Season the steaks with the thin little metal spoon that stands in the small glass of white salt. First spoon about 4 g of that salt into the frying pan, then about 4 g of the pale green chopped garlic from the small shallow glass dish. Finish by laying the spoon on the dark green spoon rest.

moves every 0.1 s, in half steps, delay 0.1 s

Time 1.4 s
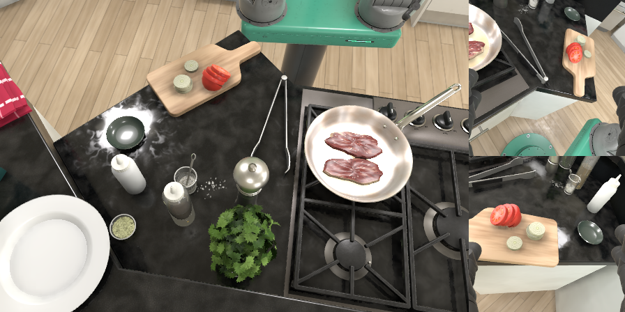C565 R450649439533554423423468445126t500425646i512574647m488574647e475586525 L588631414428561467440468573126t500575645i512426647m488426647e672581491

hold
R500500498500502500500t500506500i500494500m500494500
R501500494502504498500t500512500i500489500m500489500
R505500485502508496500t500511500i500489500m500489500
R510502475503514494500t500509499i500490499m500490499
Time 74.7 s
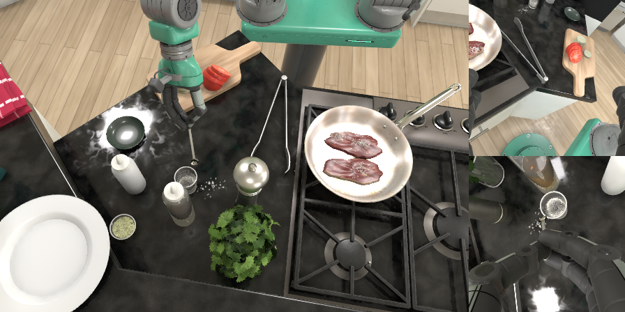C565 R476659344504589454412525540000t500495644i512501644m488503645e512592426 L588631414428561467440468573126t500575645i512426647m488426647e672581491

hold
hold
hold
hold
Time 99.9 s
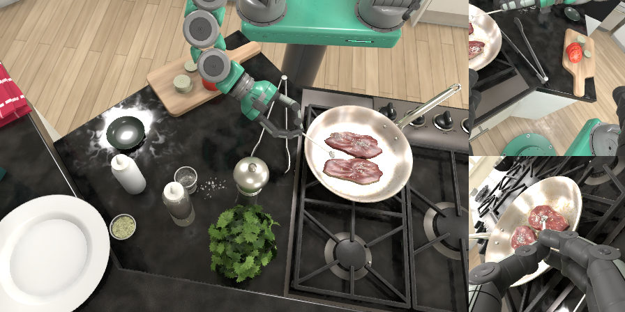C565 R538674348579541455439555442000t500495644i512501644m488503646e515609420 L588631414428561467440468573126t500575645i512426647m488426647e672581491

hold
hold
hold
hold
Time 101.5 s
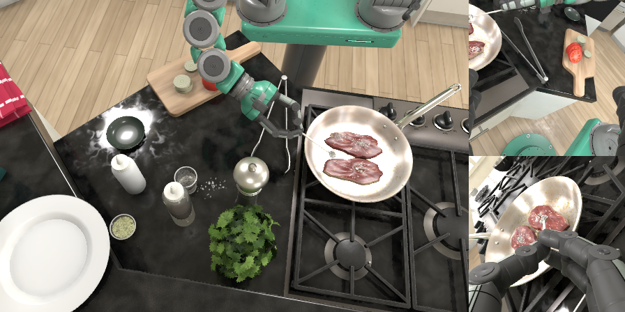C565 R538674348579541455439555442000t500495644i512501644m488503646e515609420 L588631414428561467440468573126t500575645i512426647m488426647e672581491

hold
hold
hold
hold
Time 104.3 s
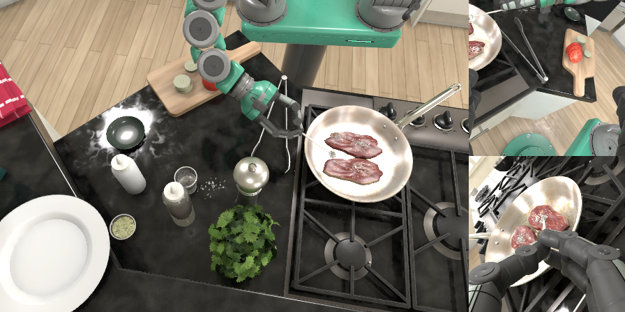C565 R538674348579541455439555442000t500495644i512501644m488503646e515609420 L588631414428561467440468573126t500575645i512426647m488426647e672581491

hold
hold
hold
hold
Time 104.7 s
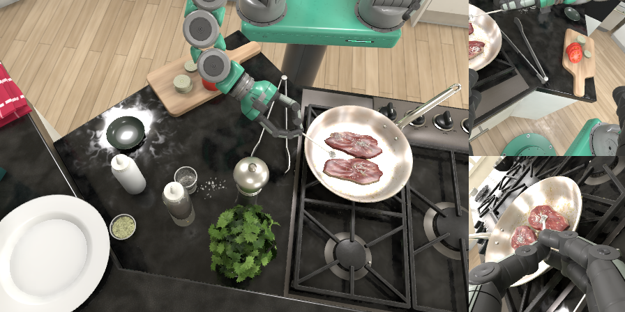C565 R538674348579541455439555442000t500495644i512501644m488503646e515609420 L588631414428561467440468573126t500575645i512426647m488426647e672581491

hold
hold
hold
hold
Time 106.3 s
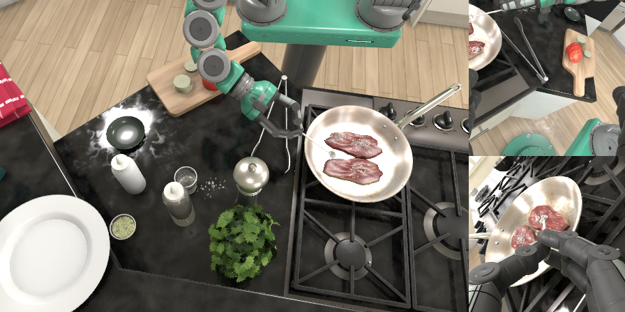C565 R538674348579541455439555442000t500495644i512501644m488503646e515609420 L588631414428561467440468573126t500575645i512426647m488426647e672581491

hold
hold
hold
hold
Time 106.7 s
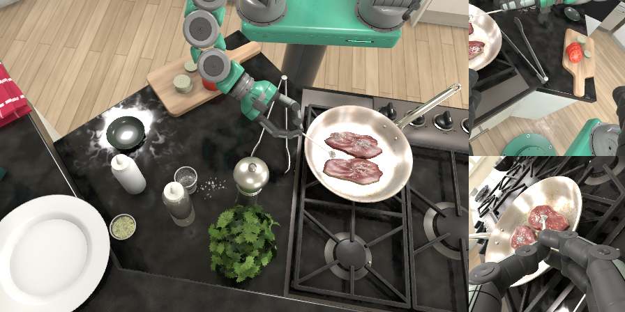C565 R538674348579541455439555442000t500495644i512501644m488503646e515609420 L588631414428561467440468573126t500575645i512426647m488426647e672581491

hold
hold
hold
hold
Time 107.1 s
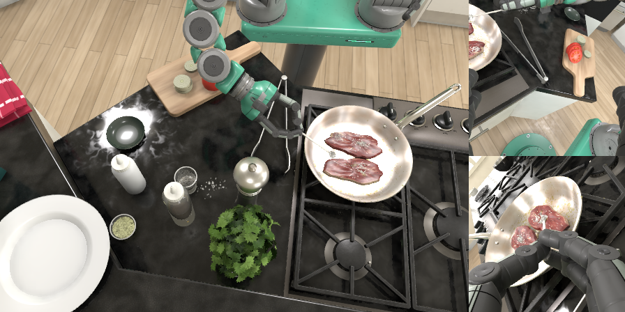C565 R538674348579541455439555442000t500495644i512501644m488503646e515609420 L588631414428561467440468573126t500575645i512426647m488426647e672581491

hold
hold
hold
hold
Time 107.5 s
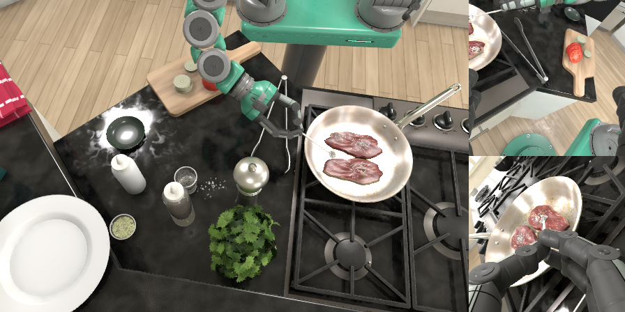C565 R538674348579541455439555442000t500495644i512501644m488503646e515609420 L588631414428561467440468573126t500575645i512426647m488426647e672581491

hold
hold
hold
hold
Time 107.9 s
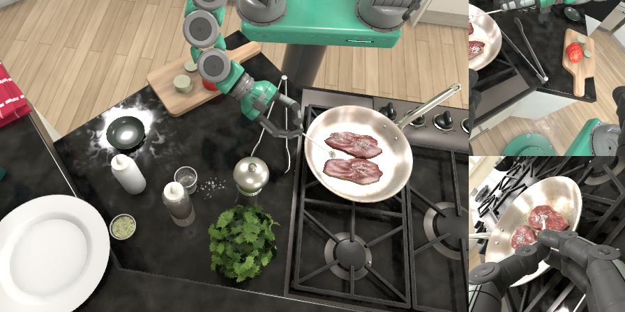C565 R538674348579541455439555442000t500495644i512501644m488503646e515609420 L588631414428561467440468573126t500575645i512426647m488426647e672581491

hold
hold
hold
hold
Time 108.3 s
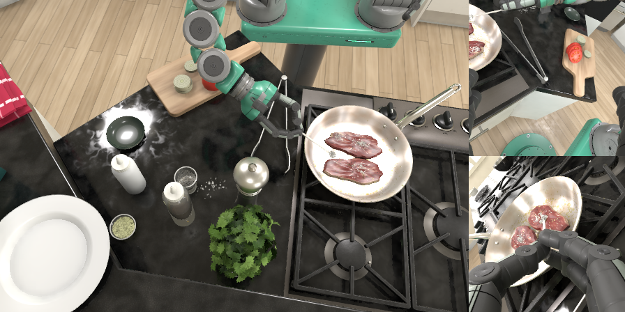C565 R538674348579541455439555442000t500495644i512501644m488503646e515609420 L588631414428561467440468573126t500575645i512426647m488426647e672581491

hold
hold
hold
Rt500510495m500489494
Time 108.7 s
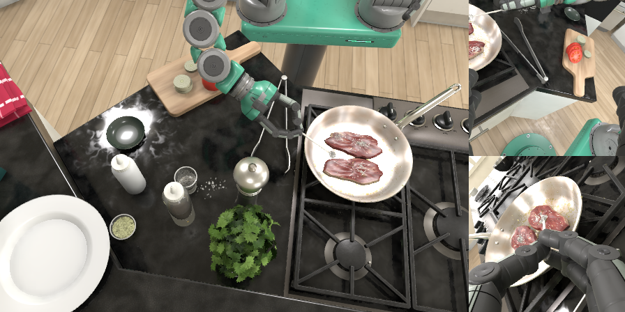C565 R538674348579541455439555442000t500495644i512501644m488503646e515609420 L588631414428561467440468573126t500575645i512426647m488426647e672581491

hold
hold
hold
hold
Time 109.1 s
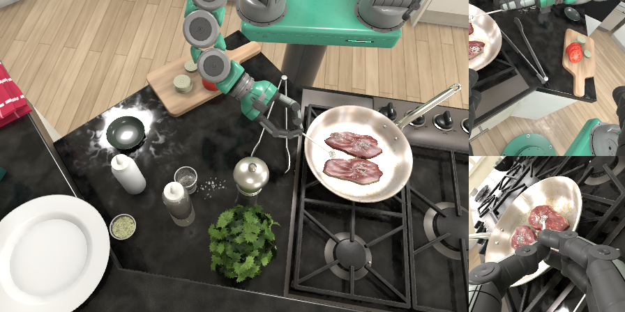C565 R538674348579541455439555442000t500495644i512501644m488503645e515609420 L588631414428561467440468573126t500575645i512426647m488426647e672581491

hold
hold
hold
hold
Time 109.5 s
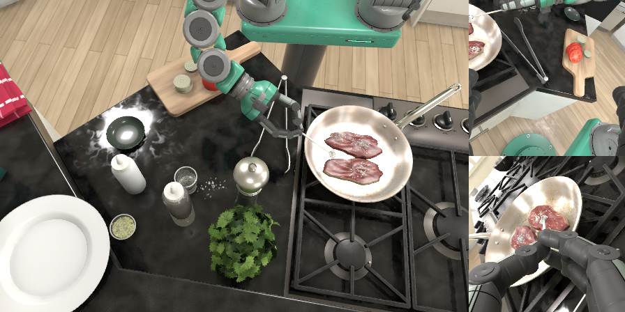C565 R538674348579541455439555442000t500495644i512501644m488503645e515609420 L588631414428561467440468573126t500575645i512426647m488426647e672581491

hold
hold
hold
hold
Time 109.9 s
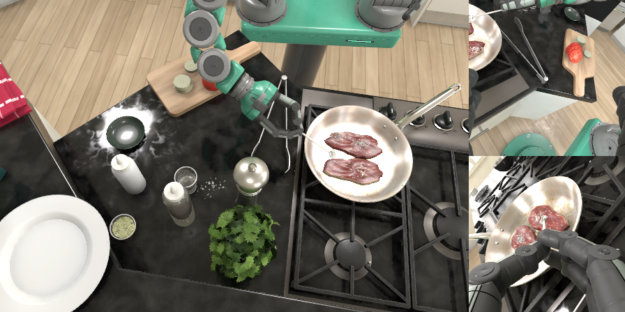C565 R538674348579541455439555442000t500495644i512501644m488503645e515609420 L588631414428561467440468573126t500575645i512426647m488426647e672581491

hold
hold
hold
hold
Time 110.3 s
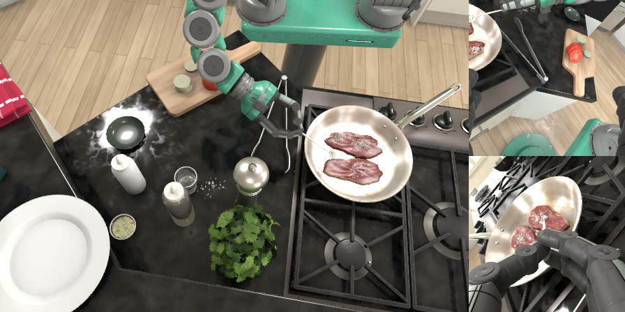C565 R538674348579541455439555442000t500495644i512501644m488503645e515609420 L588631414428561467440468573126t500575645i512426647m488426647e672581491

hold
hold
hold
hold
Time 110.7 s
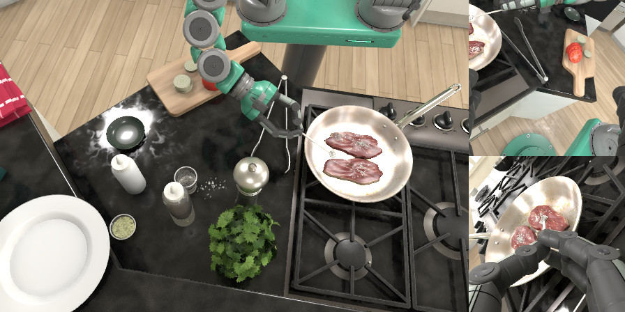C565 R538674348579541455439555442000t500495644i512501644m488503645e515609420 L588631414428561467440468573126t500575645i512426647m488426647e672581491

hold
hold
hold
hold
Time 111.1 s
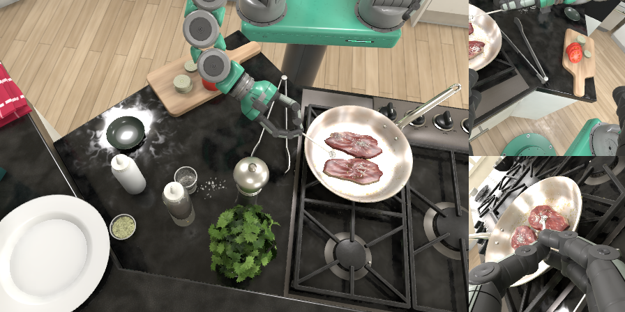C565 R538674348579541455439555442000t500495644i512501644m488503645e515609420 L588631414428561467440468573126t500575645i512426647m488426647e672581491

hold
hold
hold
hold
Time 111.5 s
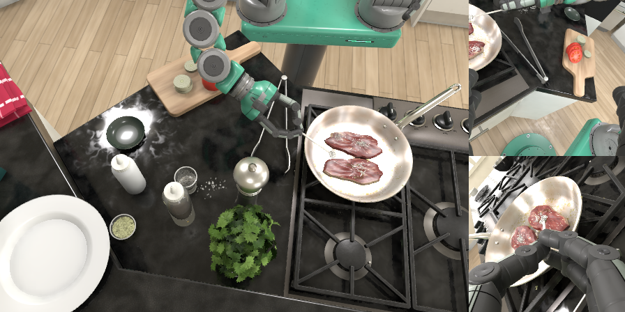C565 R538674348579541455439555442000t500495644i512501644m488503645e515609420 L588631414428561467440468573126t500575645i512426647m488426647e672581491

hold
R502500500483492510500
R504500500462482522500
R504498500447474531500
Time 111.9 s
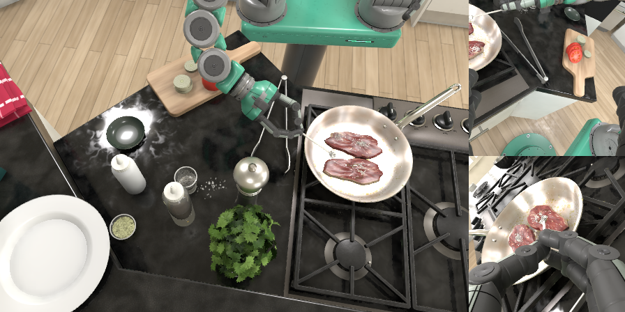C565 R539674348579541455440542432000t500495644i512501644m488503645e516609420 L588631414428561467440468573126t500575645i512426647m488426647e672581491

R506498497437470538500e512498503
R510498497428464543500e516502502
R512498497422460546500e514502501
R512498495418458546500e510502499
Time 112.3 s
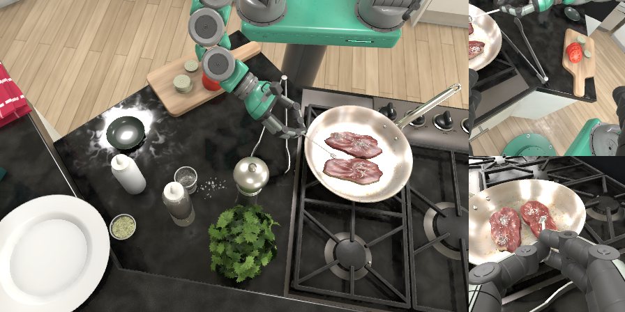C565 R541673347578541453461475412000t500495644i512501644m488503645e519609420 L588631414428561467440468573126t500575645i512426647m488426647e672581491

R515500492416456548500
R515502490418456548500e510506495
R513502491422456546500e505506493
R511504491428460541500
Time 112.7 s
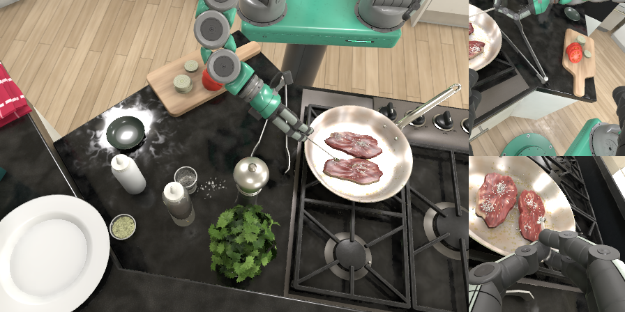C565 R544674345579541455505422438000t500495644i512501644m488503645e521611419 L588631414428561467440468573126t500575645i512426647m488426647e672581491

R509504493435464536500e505510491
R509504493447470529500e495502492
R507502493458476522500
R502500496471484515500
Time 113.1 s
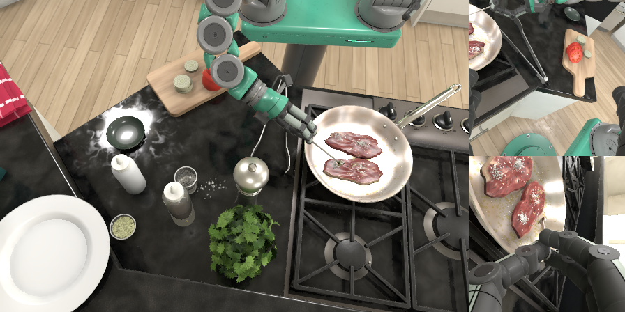C565 R545674344580541456530409470000t500495644i512501644m488503645e521612418 L588631414428561467440468573126t500575645i512426647m488426647e672581491

R494496501483494508500
R484492504494502501500
R473486507502508496500
R459482510509514491500
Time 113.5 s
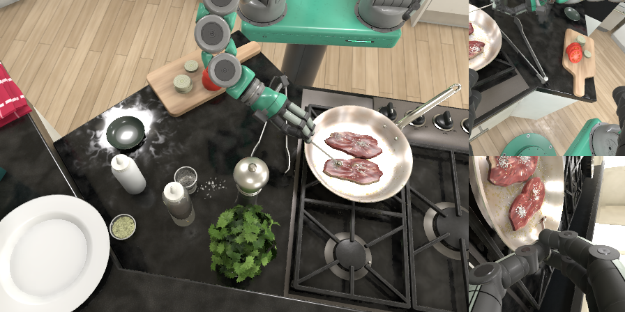C565 R541672345579539452531408475000t500495644i512501644m488503645e520611419 L588631414428560467440468573126t500575645i512426647m488426647e672581491

R449480511517520486500
R439480512523526484500
R431482515528530479500e470478525
R423480514532536475500e465478528
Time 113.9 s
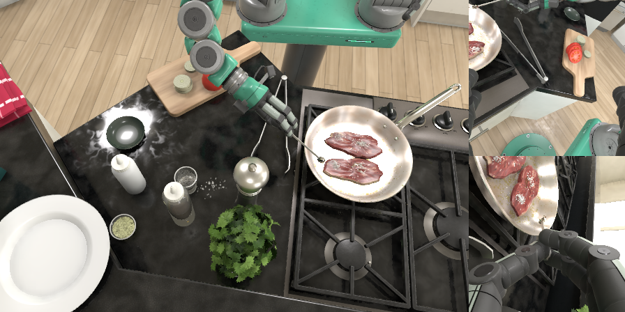C565 R529668347574538445514411458000t500495644i512501644m488503645e513607424 L588631414428560467440467573126t500575645i512426647m488426647e672581491

R417484514535540472500e461476530
R411486513537544468500e457476530
R409488513539548464500e457476532
R407492511540550460500e457478532
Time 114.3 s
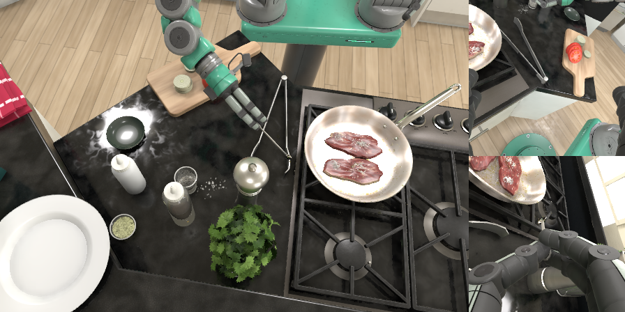C565 R510665350564538433477426436000t500495644i512501644m488503645e504602430 L588631414428560467440467573126t500575645i512426647m488426647e672581491

R406494509540554456500e459478532
R404498505540558452500e461480534
R408500503539560450500e467482531
R411500499535562448500e473484529
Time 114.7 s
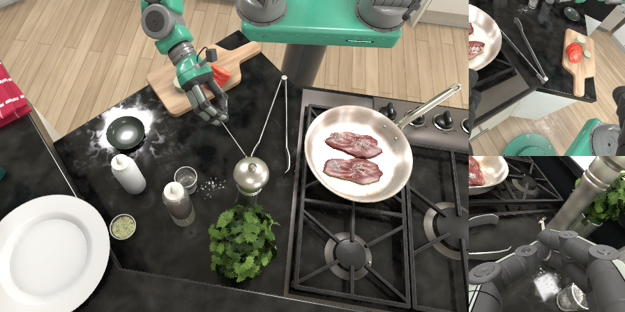C565 R487665351545540420425468442000t500495644i512501644m488503645e495598437 L588631414428560467440467573126t500575645i512426647m488426647e672581491

R415502494531564447500e481484528
R423506491527566445500e486486523
R428508487525570443500e494486521
R436510482521572446500e500488518
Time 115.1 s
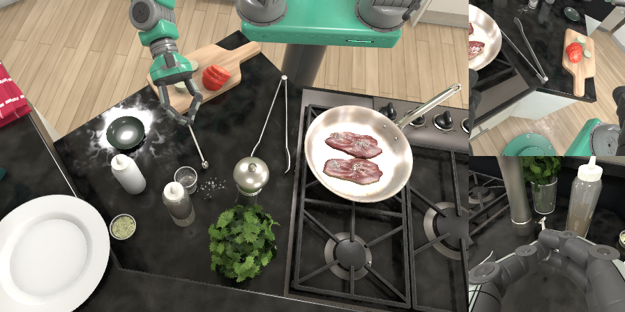C565 R469666349521543412402514484000t500495644i512501644m488503645e490595442 L588631414428560467440467573126t500575645i512426647m488426647e672581491

R446512479515572446500e505490514
R459514474511574449500
R469516467507574453500
R480520462506574457500e549500467
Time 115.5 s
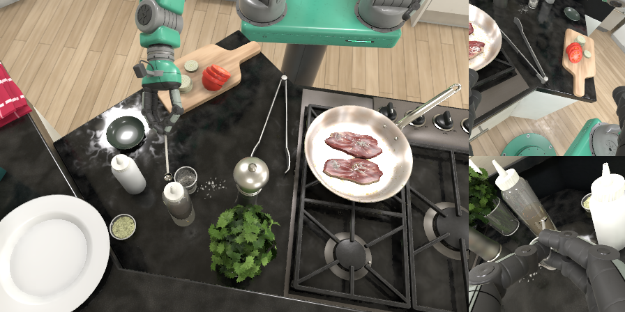C565 R459670343491547412419548534000t500495644i512501644m488503645e490594444 L588631414428560467440468573126t500575645i512426647m488426647e672581491

R490522457506572461500e582506438
R495518452505568465500e601510422
R501518450505566469500e604516415
R503520447505562473500
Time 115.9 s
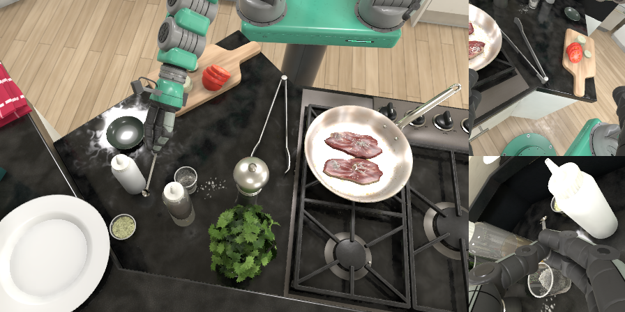C565 R457674335467555423454562564000t500495644i512501644m488503645e506596430 L588631414428561467439468573126t500575645i512426647m488426647e672581491

R505518445506556479500
R503518447506550483500e533522424
R499516452507542487500e504518433
R490512457507532493500e492520440
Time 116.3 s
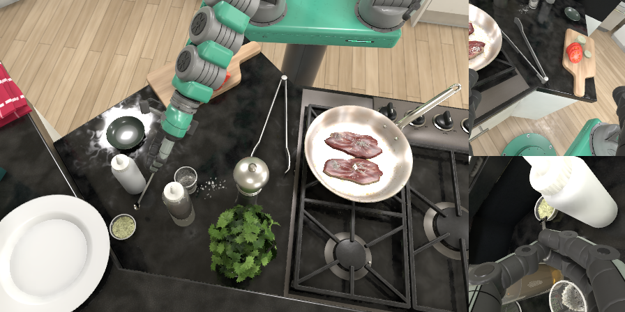C565 R456679325451565442489562578000t500495644i512501644m488503645e512600415 L588631414428561467439468573126t500575645i512426647m488426647e672581491

R491510467508522495500e495520452
R496508480
hold
R502498498500500502500
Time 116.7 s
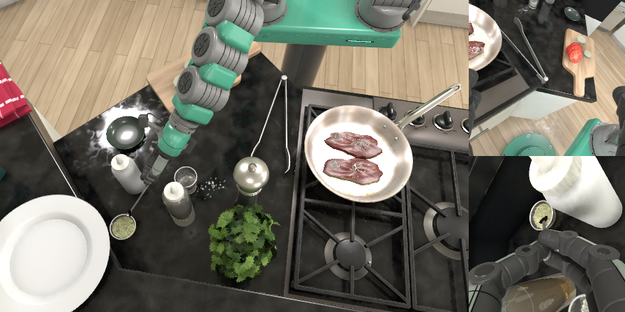C565 R454680321447568449499560580000t500495644i512501644m488503645e511602408 L588631414428561467439468573126t500575645i512426647m488426647e672581491

hold
R500500500
hold
hold
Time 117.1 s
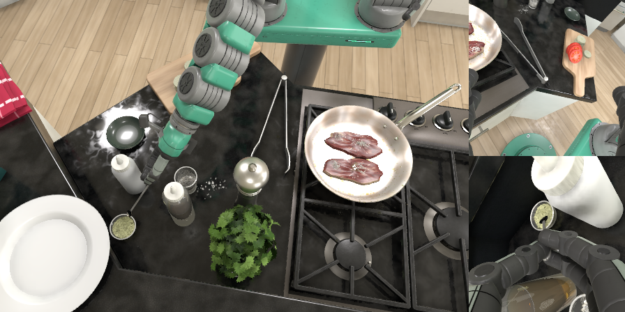C565 R454680321447567449498559580000t500495644i512501644m488503645e511602408 L588631414428561467440468573126t500575645i512426647m488426647e672581491

hold
hold
hold
hold
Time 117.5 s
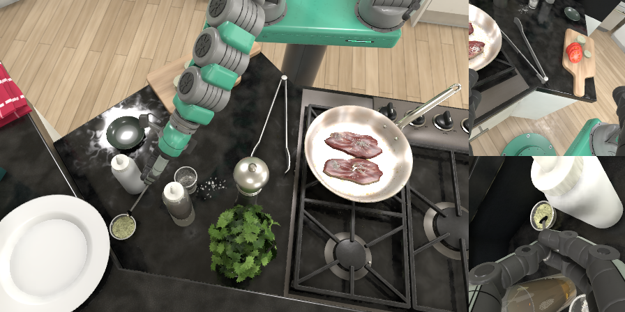C565 R454680321447567449498559580000t500495644i512501644m488503645e511602408 L588631414428561467440468573126t500575645i512426647m488426647e672581491

hold
hold
hold
hold
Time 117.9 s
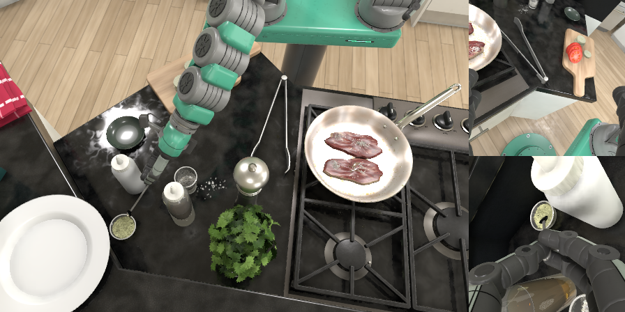C565 R454680321447567449498559580000t500495644i512501644m488503645e511602408 L588631414428561467440468573126t500575645i512426647m488426647e672581491

hold
hold
hold
hold
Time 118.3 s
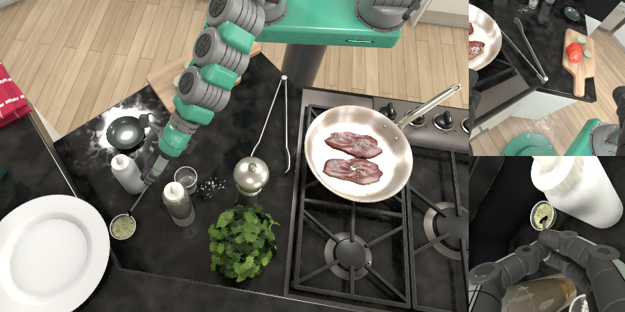C565 R454680321447567449498559580000t500495644i512501644m488503645e511602408 L588631414428561467440468573126t500575645i512426647m488426647e672581491

hold
hold
hold
hold
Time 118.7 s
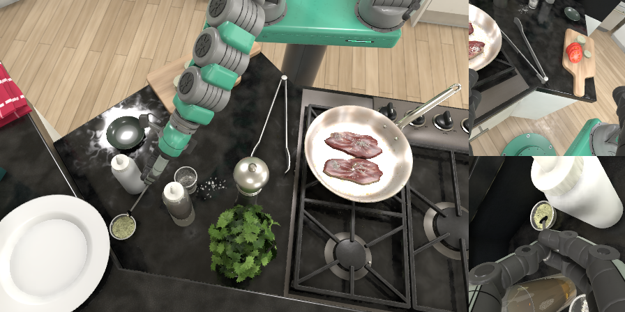C565 R454680321447567449498559580000t500495644i512501644m488503645e511602408 L588631414428561467440468573126t500575645i512426647m488426647e672581491

hold
hold
hold
hold
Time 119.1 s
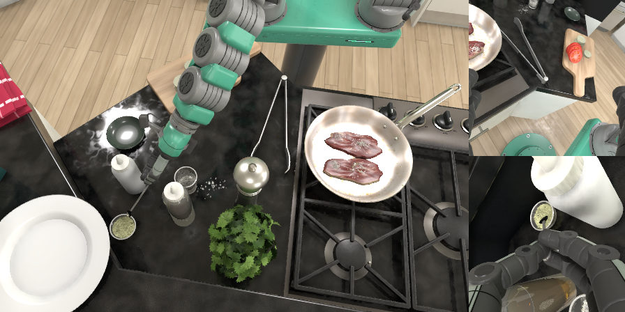C565 R454680321447567449498559580000t500495644i512501644m488503645e511602408 L588631414428561467440468573126t500575645i512426647m488426647e672581491

hold
hold
hold
hold
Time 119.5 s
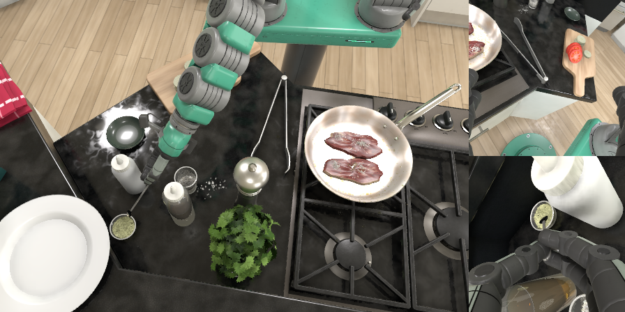C565 R454680321447567449498559580000t500495644i512501644m488503645e511602408 L588631414428561467440468573126t500575645i512426647m488426647e672581491

hold
hold
hold
hold
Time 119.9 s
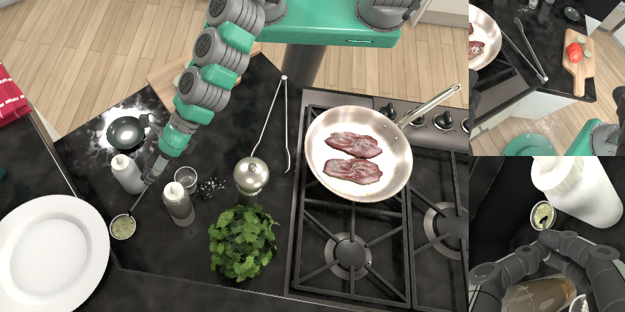C565 R454680321447567449498559580000t500495644i512501644m488503645e511602408 L588631414428561467440468573126t500575645i512426647m488426647e672581491

hold
hold
hold
hold
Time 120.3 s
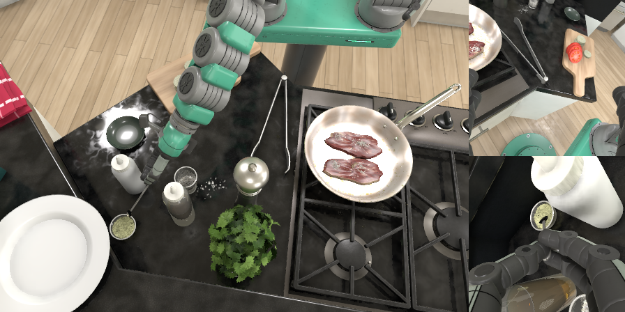C565 R454680321447567449498559580000t500495644i512501644m488503645e511602408 L588631414428561467440468573126t500575645i512426647m488426647e672581491

hold
hold
hold
hold
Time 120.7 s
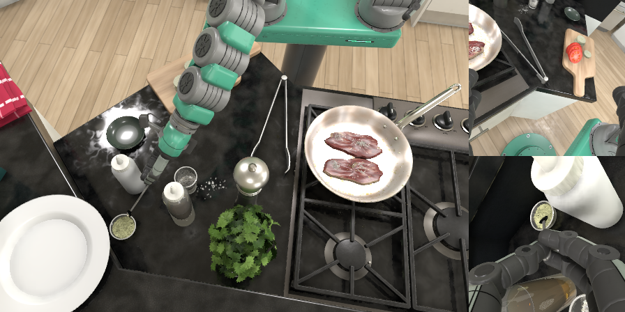C565 R454680321447567449498559580000t500495644i512501644m488503645e511602408 L588631414428561467440468573126t500575645i512426647m488426647e672581491

hold
hold
R499504490501508492500
R496510480501516486500
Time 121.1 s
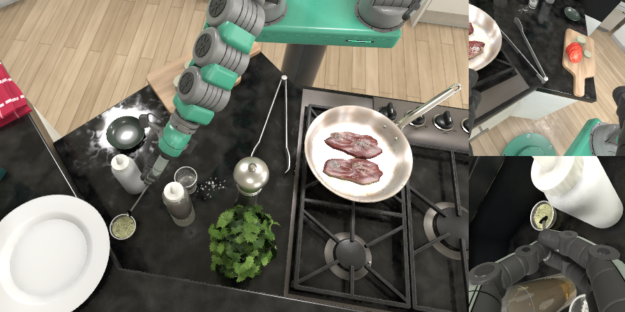C565 R454680320447569450501559581000t500495644i512501644m488503645e510603408 L588631414428561467440468573126t500575645i512426647m488426647e672581491

R492514477505514485500
R490512477507508489500
R486516483507504493500
R487518487504502496500
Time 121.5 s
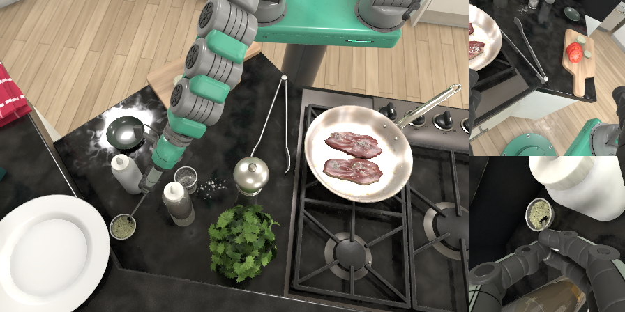C565 R452683316450575457512555583000t500495644i512501644m488503645e504606401 L588631414428560467440468573126t500575645i512426647m488426647e672581491

R489520491500500500500
R491516495496500504500
R496514498493496511500
R500516500492492517500
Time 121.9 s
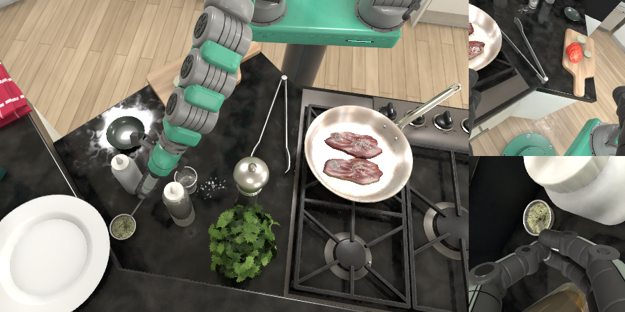C565 R451687314448573456510557582000t500495644i512501644m488503645e505609400 L588631414428561467440468573126t500575645i512426647m488426647e672581491

R500518500492488523500
R502520502497488526500
R502518502498488524500
R500514500498488520500
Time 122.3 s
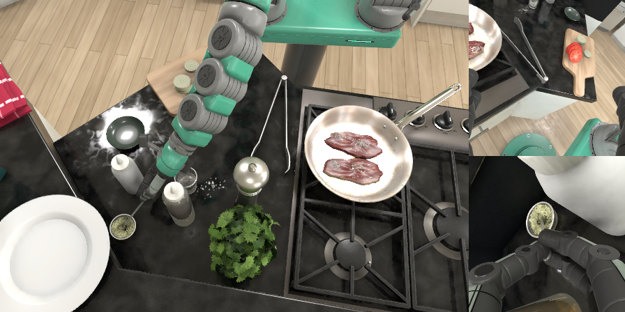C565 R451691314440560447490560579000t500495644i512501644m488503645e514614400 L588631414428561467439468573126t500575645i512426647m488426647e672581491

R500510504498490516500
R503506506497492514500
R505496506495494513500
R505490506493496511500
